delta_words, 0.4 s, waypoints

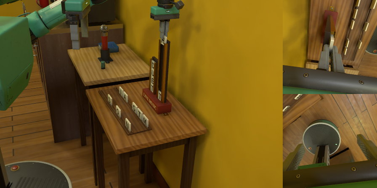R -178 278 878, 0 100 0, -4 0 -100, 110. L 101 368 1232, 0 100 0, -93 0 -37, 5. Base. Camera 725, 1 47 88, 100 -2 0

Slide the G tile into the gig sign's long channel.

R right 0 tipaway 0 L up 1 tipaway 0 open 19 B500500500
